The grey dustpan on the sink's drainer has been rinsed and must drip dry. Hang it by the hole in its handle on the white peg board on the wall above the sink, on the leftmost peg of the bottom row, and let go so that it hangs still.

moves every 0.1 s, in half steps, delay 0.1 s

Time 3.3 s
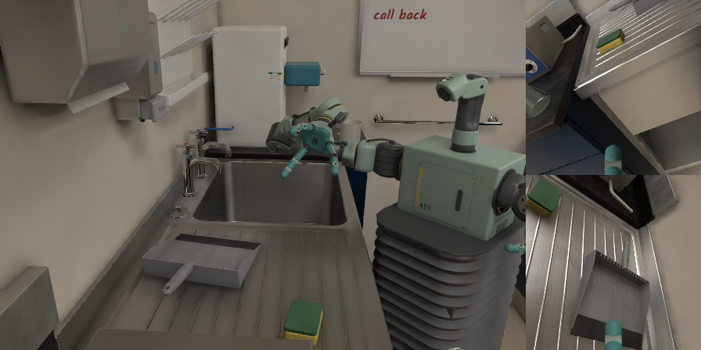C521 R526588505458529414410475536142t500418647i571541647m429541647e518602608 L632621430401507510510501600142t500582647i571459647m429459647e695683440

hold
hold
hold
L501500501
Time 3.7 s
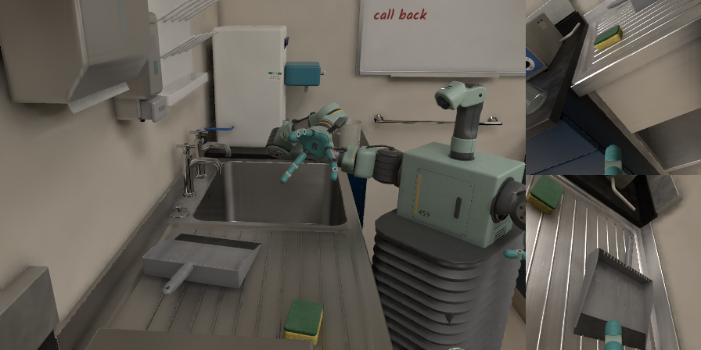C521 R526591505458529414410475536142t500418647i571541647m429541647e518606608 L632623430401507509510501600142t500582647i571459647m429459647e694687438

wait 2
R486506488503500500500t500508500i493496500m507496500
R470512473507500499500t500512500i490494500m510494500
R446522452516498497500t500511500i490494500m510494500
R427530434522498494500t500509499i491495499m509495499
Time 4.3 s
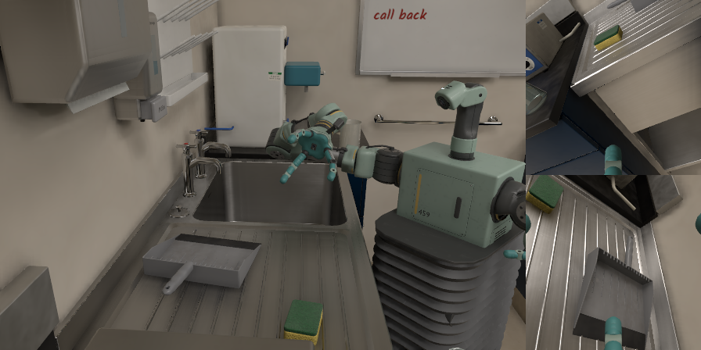C521 R524591504458530415410474536133t500425647i564537647m436537647e517607607 L632623430401507510510501600142t500582647i571459647m429459647e694687438

R409538420526498493500t500506500i491495500m509495500
R400544413529498493500t500505500i491495500m509495500
R396546411533498495500t500505500i490494500m510494500
R393548411533498495500t500507500i490494500m510494500
